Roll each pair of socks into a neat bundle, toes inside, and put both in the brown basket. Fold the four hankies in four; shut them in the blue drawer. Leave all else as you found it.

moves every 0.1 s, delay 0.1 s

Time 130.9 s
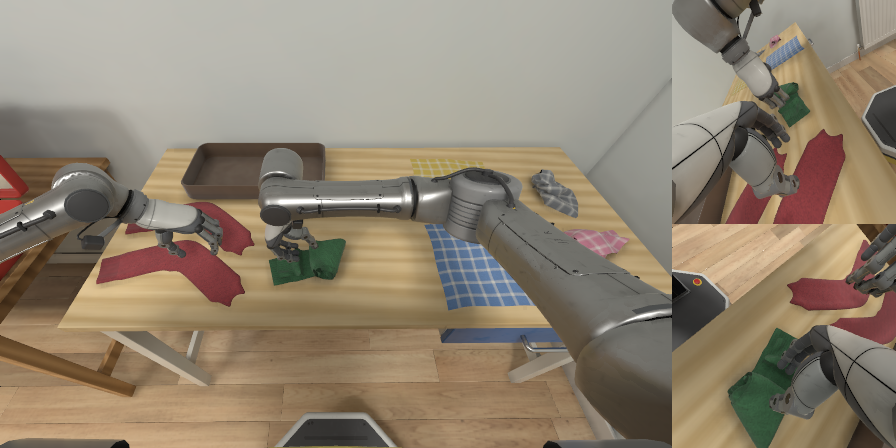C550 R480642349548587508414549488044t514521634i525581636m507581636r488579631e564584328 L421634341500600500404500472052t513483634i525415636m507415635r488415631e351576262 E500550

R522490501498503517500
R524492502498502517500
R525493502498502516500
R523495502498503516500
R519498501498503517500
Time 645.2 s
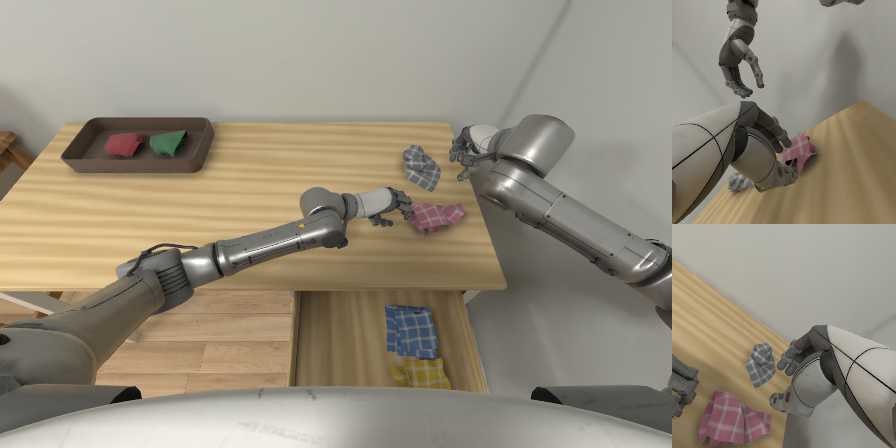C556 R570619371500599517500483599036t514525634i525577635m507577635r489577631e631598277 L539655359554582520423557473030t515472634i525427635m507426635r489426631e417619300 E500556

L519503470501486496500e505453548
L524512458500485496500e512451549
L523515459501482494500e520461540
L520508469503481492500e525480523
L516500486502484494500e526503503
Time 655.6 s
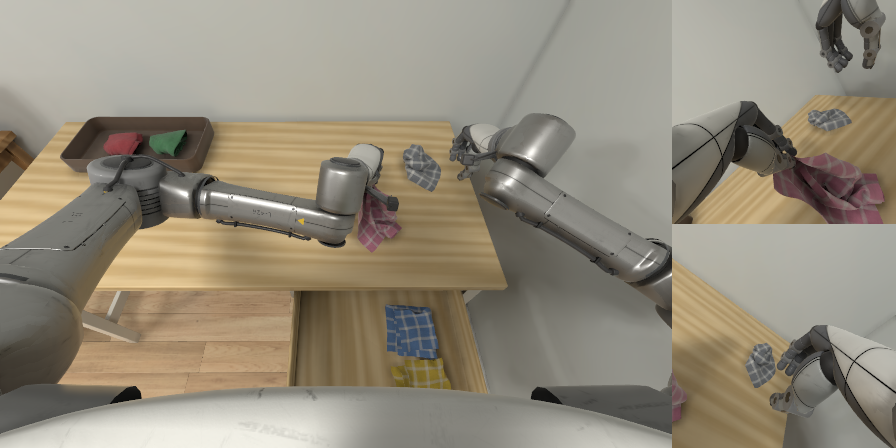C556 R570619371500599517500483599036t514525634i525577635m507577635r489577631e631598276 L516625366510595529470531410000t517457635i527444636m506446637r489448632e412587323 E500556

L469496505497497501500t502483494e477490496
L469496504497496501500t502483494e477490496
L469497503498496501500t502483494e478492494
L469499503498497501500t502483494e477493492
L469501503498497501500t502483494e476494491
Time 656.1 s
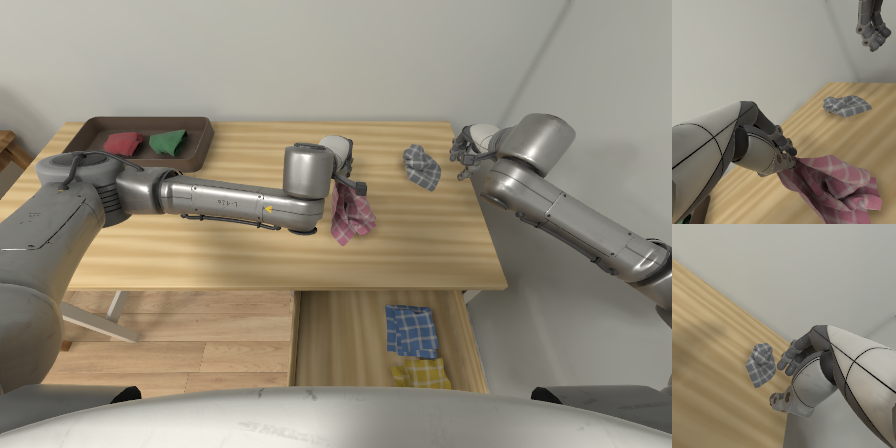C556 R571619371500599517500483599036t514525634i525577635m507577635r489577631e631597276 L499624368507596525476526407000t517457635i527444636m506446637r489448632e399583319 E500556

L469503502t502483494e477494490
L469504502499498501500t502483494
L469506502498497500500t502483494
L470507502498497500500t502483494
L471508501499497501500t502483494
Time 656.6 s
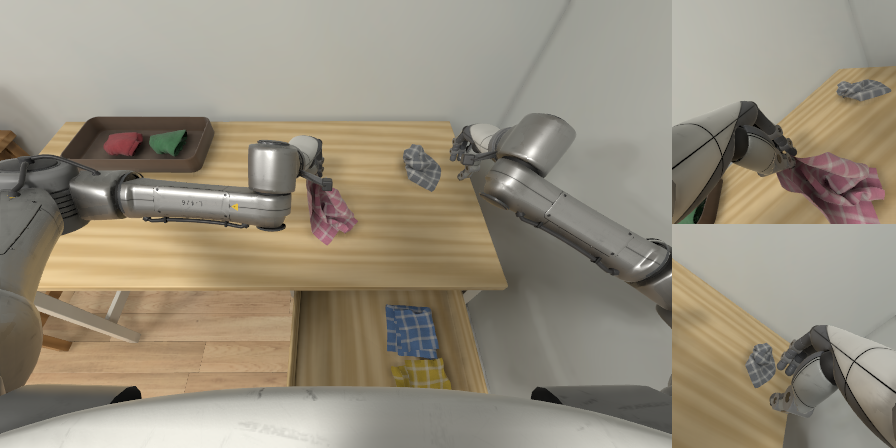C556 R571619371500599517500483599036t514525634i525577635m507577635r489577631e632597276 L483626370505597522480523405000t517457635i527444636m506446637r489448632e386580313 E500556

L471510501499498501500t502483494e482497487
L477509501499498500500t502483494e485496490
L483506500t502483494
L491503499t502483494
Lt502483494
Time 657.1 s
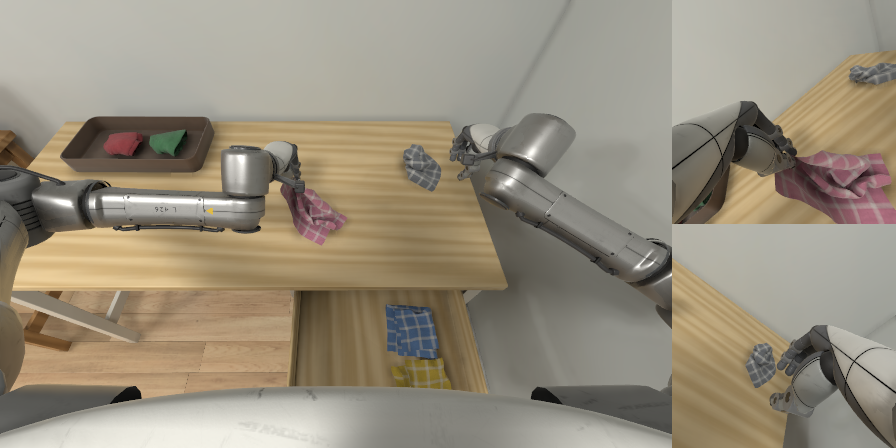C556 R571619371500599517500483599036t514525634i525577635m507577635r489577631e632597276 L470631371504598521483521404000t517457635i527444636m506446637r489448632e379579307 E500556

Lt502483494
Lt502483494
Lt502483494
Lt502483494
L499498499t502483494
R496500497501498501500 L500493499501500500500t502483494
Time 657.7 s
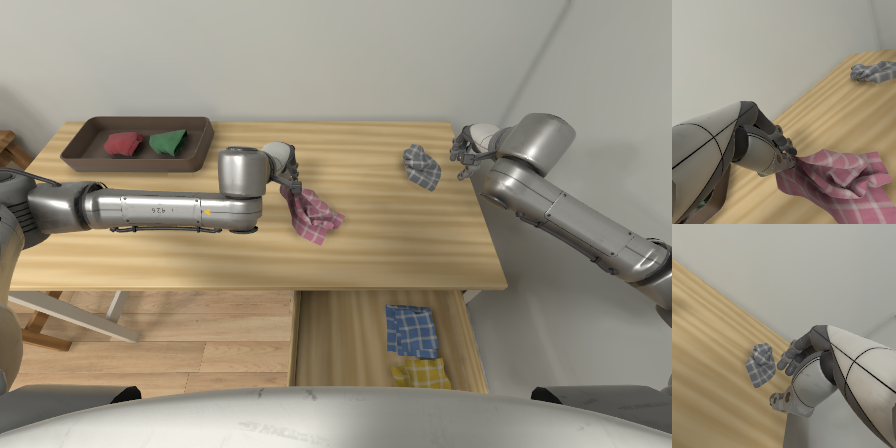C556 R571619371500599517500483599036t514525634i525577635m507577635r489577631e632597276 L470631371504598521483521404000t517457635i527444636m506446637r489448632e379579307 E500556

R493501496501497503500 L501487500503500500500t502483494
R488503494501495505500 L502479500505500499500t502483494
R484504492501493506500 L503472501506500499500t502483494
R481505492501492507500 L504469501506500499500t502483494e500489505
R480506492501492507500 L503469501506499499500t502483494e501488506
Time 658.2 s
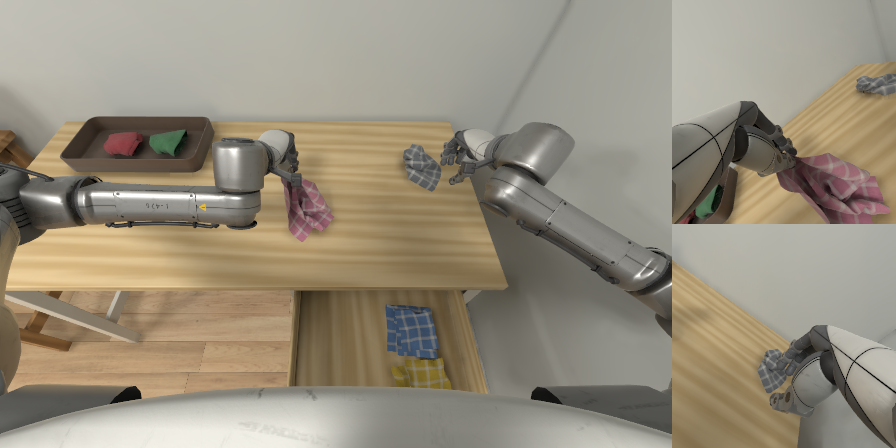C556 R563621368489598518491481598036t514525634i525577635m507577635r489577631e632600273 L472619372505595529483530406000t517457635i527444636m506446637r489448632e379576308 E500556

R479507492501492507500 L503469501507499499500t502483494e501490505
R478507492501491508500 L503469501507500499500t502483494
R476508492500491509500 L503469501507500499500t502483494
R475508492500491509500 L502470501507499499500t502483494
R474508493500491510500 L503471501506499499500t502483494
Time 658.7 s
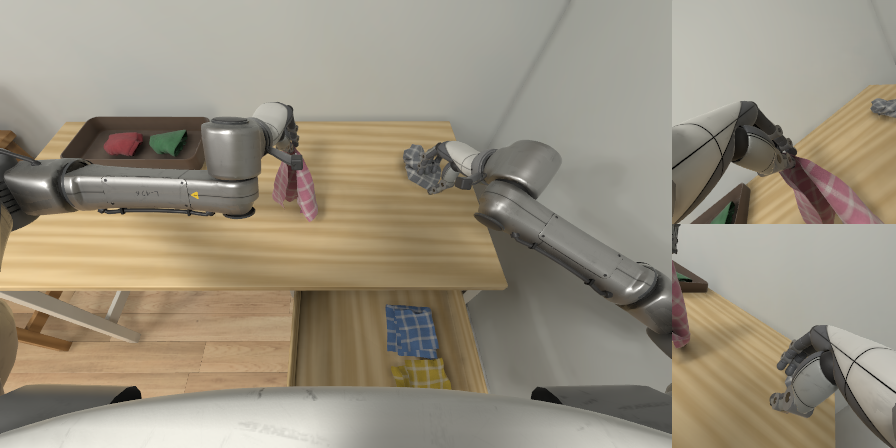C556 R550625364472595516478478595036t514525634i525577635m507577635r489577631e630605270 L474602374507591541485542410000t517457635i527444636m506446637r489448632e379572311 E500556

R474509494499492510500 L503471501506498499500t502483494e504490507
R473510493499492510500 L503472501506498499500t502483494e504489507
R473509493500492509500 L502473501506499499500t502483494e503491505
R478507495500494507500 L502479500505499499500t502483494e502494504
R484505496500495505500 L501485500504499500500t502483494
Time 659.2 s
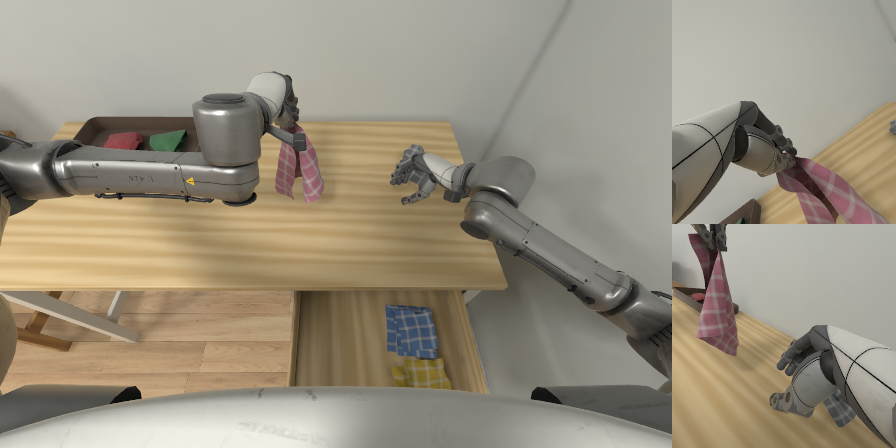C556 R536630361455589509469474591036t514525634i525577635m507577635r489577631e625610269 L475588375507586551488551415000t517457635i527444636m506446637r489448632e381567313 E500556

R491503497500497503500 L500492500502500500500t502483494
L500496499t502483494
Lt502483493
Lt502483493
Lt502483494
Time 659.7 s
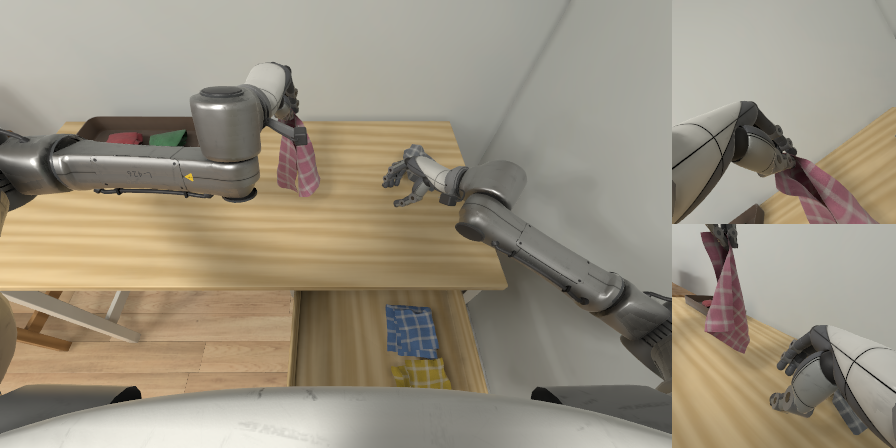C556 R533631361452587508467473591036t514525634i525577635m507577635r489577631e625610270 L475586375507585552488553416000t517457635i526445636m506447637r489448632e381566314 E500556

Lt502482494
Lt502482494
Lt502482494
Lt502482493
Lt502482493
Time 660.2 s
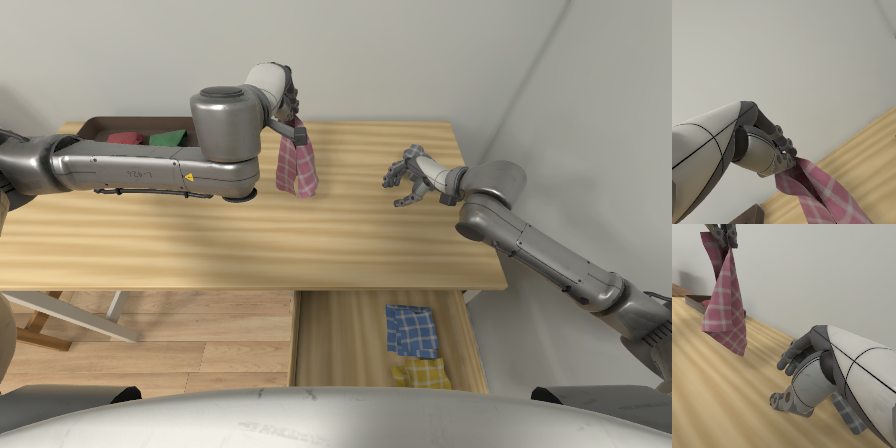C556 R533631361452587508467473591036t514525634i525577635m507577635r489577631e625610269 L475586375507585552488553416000t517457635i526445636m506447637r489448632e381566314 E500556

Lt502482493
Lt502482494
Lt502482494
Lt502482494
Lt502482493
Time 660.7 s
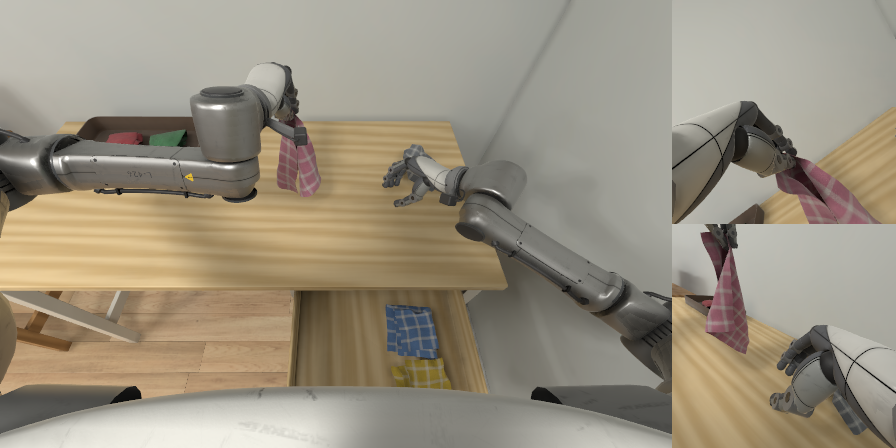C556 R533631361452587508467473591036t514525634i525577635m507577635r489577631e625610269 L475586375507585552488553416000t517457635i526445636m506447637r489448632e381566314 E500556

Lt502482493
Lt502482493
Lt502482494
Lt502482494
Lt502482494
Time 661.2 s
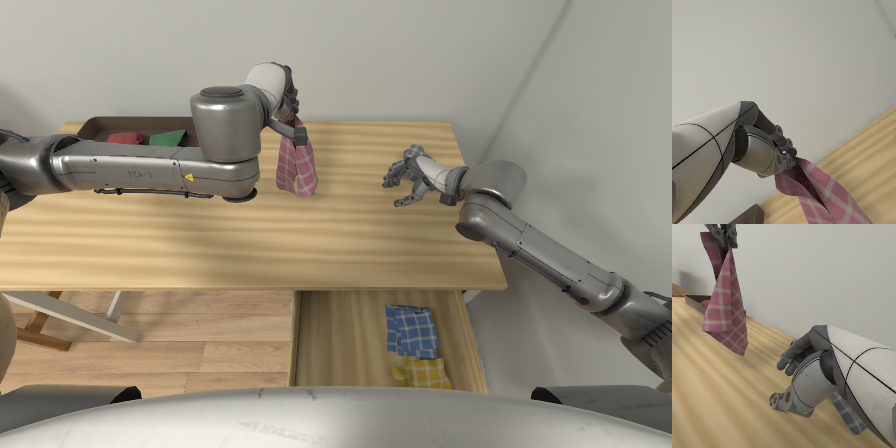C556 R533631361452587508467473591036t514525634i525577635m507577635r489577631e625610269 L475586375507585552488553416000t517457635i526445636m506447637r489448632e381566314 E500556

Lt502482493
Lt502482493
Lt502482493
Lt502482494
Lt502482494
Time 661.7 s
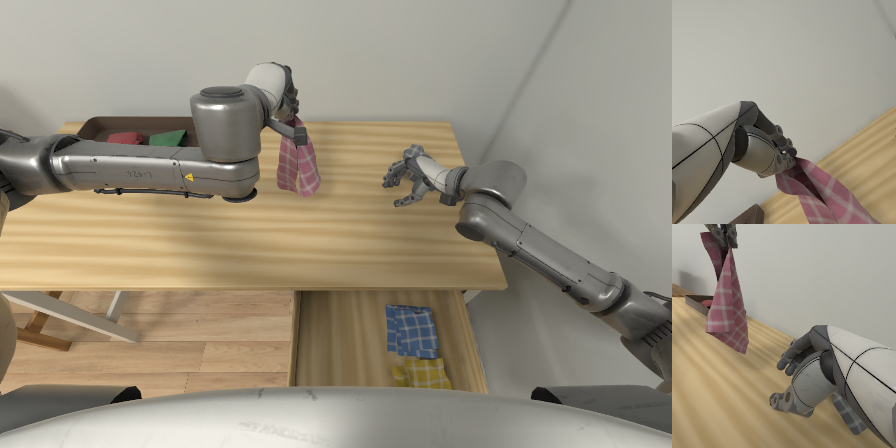C556 R533631361452587508467473591036t514525634i525577635m507577635r489577631e625610269 L475586375507585552488553416000t517457635i526445636m506447637r489448632e381566314 E500556

Lt502482494
Lt502482493
Lt502482493
Lt502482493
Lt502482494
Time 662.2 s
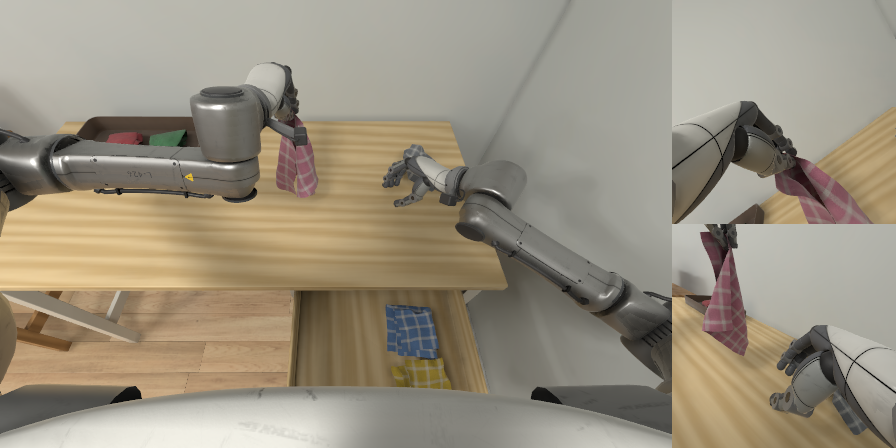C556 R533631361452587508467473591036t514525634i525577635m507577635r489577631e625610269 L475586375507585552488553416000t517457635i526445636m506447637r489448632e381566314 E500556

Lt502482494
Lt502482494
Lt502482493
Lt502482493
Lt502482493
